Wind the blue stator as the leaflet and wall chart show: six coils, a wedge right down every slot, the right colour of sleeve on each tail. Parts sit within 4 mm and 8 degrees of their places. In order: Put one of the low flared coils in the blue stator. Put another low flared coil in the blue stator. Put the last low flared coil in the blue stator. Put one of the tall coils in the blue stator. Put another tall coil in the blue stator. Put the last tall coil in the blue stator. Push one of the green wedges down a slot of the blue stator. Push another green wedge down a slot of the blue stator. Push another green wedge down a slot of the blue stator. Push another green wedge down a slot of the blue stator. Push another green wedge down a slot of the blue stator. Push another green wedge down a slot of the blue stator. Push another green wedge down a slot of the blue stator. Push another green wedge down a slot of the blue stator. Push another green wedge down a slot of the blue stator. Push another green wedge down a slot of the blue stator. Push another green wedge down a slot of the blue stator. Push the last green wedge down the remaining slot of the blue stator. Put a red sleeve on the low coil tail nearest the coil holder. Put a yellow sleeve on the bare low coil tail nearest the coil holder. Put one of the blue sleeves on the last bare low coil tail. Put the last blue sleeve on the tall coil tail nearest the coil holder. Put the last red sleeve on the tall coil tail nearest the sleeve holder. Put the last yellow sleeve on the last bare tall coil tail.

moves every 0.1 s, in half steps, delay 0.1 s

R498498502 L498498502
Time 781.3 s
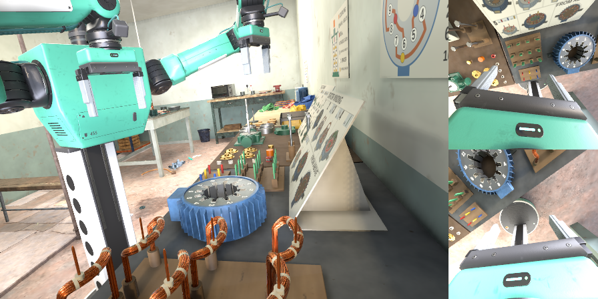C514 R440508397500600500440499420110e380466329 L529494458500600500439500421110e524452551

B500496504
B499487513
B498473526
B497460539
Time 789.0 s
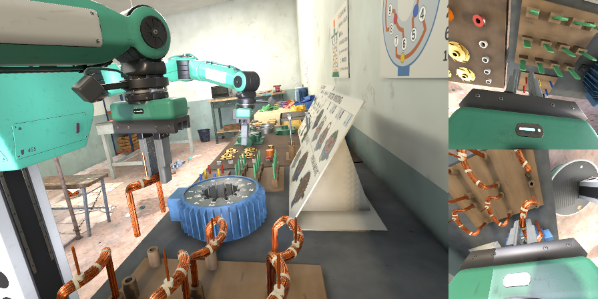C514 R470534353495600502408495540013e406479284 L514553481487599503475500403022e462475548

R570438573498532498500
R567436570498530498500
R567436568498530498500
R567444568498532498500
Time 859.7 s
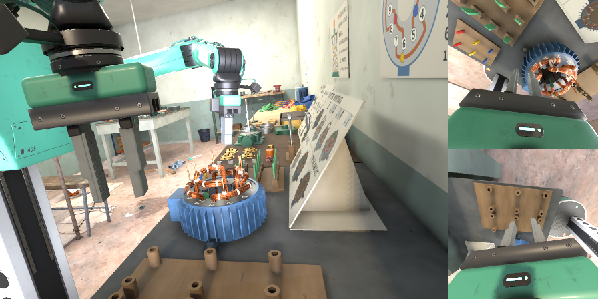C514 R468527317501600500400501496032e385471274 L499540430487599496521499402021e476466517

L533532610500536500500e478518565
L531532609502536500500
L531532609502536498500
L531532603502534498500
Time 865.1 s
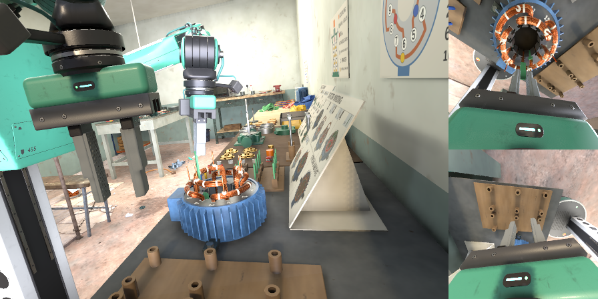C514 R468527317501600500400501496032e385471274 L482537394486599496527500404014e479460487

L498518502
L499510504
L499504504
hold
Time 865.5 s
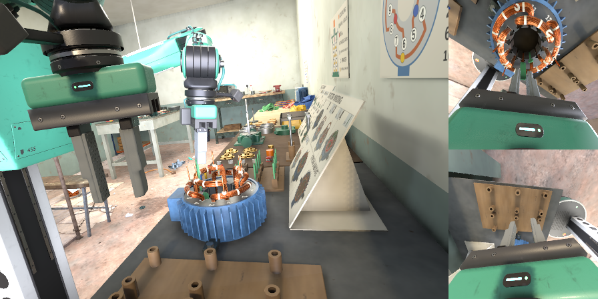C514 R468527317501600500400501496032e385471274 L482541394486599496527500404014e480463487

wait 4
L499498504
hold
hold
hold
L497502503
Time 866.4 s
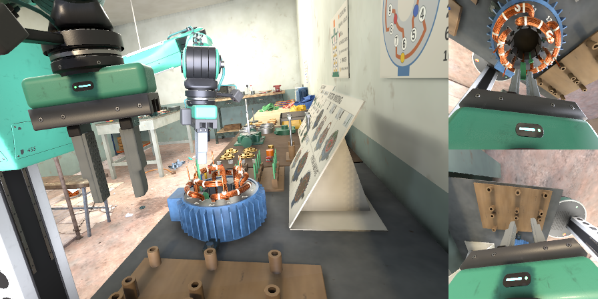C514 R468527317501600500400501496032e385471274 L482541394486599496527500404014e480463487

L497504503
L498504502
hold
hold
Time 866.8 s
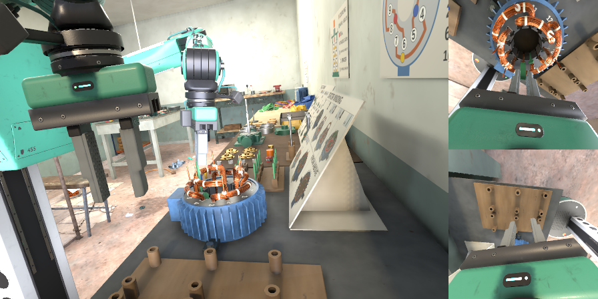C514 R468527317501600500400501496032e385471274 L482542394486599496527500404014e480464487

hold
L500502502
L498508502
L498512502
L497514503
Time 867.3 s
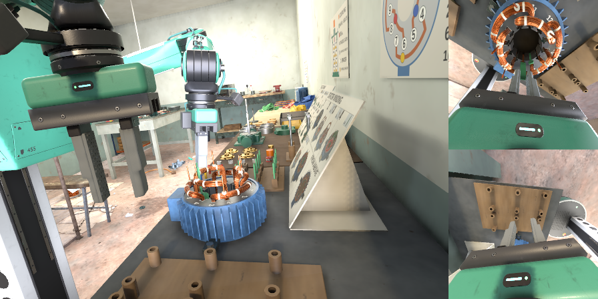C514 R468527317501600500400501496032e385471274 L482544394486599496527500404014e480464487

L497510503
hold
hold
hold
L500508502498500500500
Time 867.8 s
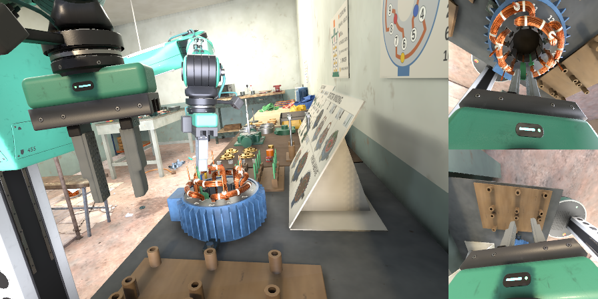C514 R468527317501600500400501496032e385471274 L482546394486599496527500404014e480466486

L500522502
L498538502e503522495
L498544502e503522486
L497540503
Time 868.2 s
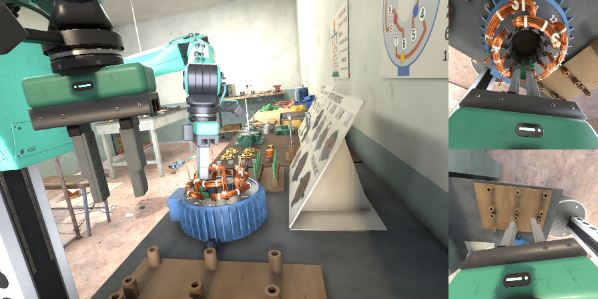C514 R468527317501600500400501496032e385471274 L482551394486599495527499404014e481468486

L499530504
L499516504
hold
L498498502
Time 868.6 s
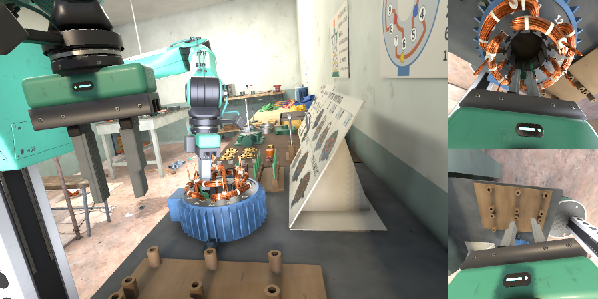C514 R468527317501600500400501496032e385471274 L482557394486599495527499404014e481471485

hold
L498498502500500498510
L500498502500500498507
hold
hold
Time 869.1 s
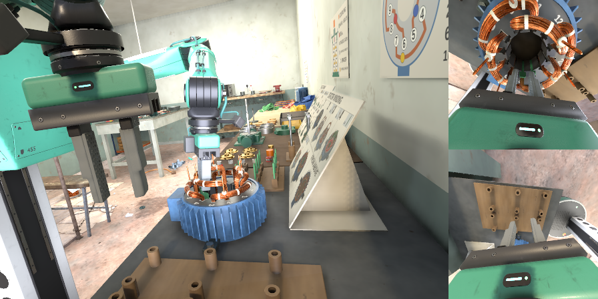C514 R468527317501600500400501496032e385471274 L482557394487599496527499404021e481471485

L498494502
L499478504
L503456505
L507426506
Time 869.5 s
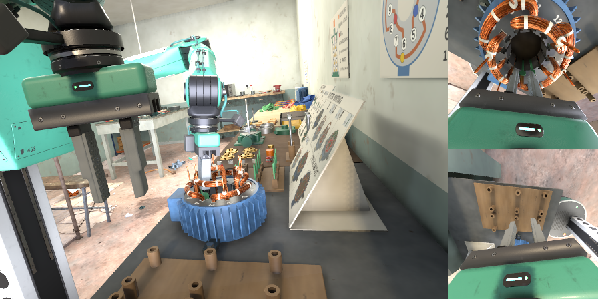C514 R468527317501600500400501496032e385471274 L482555394487599496527499404021e481470485

L509400506500504500500e492450510
L513394515500512500500e490450516
L516408528500520500500e492462527
L526458561500522500500e497492551
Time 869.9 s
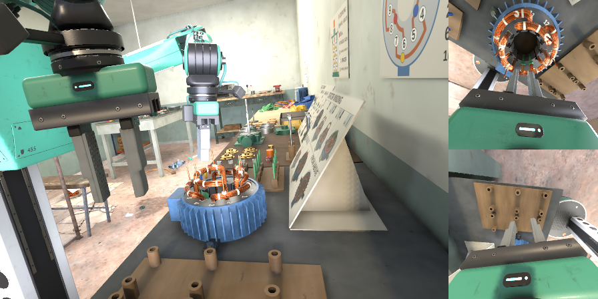C514 R468527317501600500400501496032e385471274 L484537396487599496524499403021e479461488

L534504589500522500500e499512571
L538534607500522502500e497522579
L538538605500522500500
L537538602500520500500
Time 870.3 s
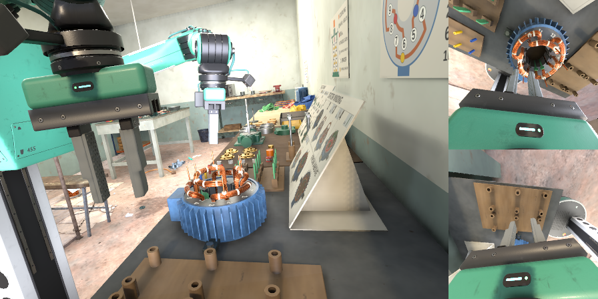C514 R468527317501600500400501496032e385471274 L492536414486599498506498400021e478462507

L537540604502520500500
L537540604502520500500e487528567
L536540606500520498500e483524566
L538538607500520498500e480520565
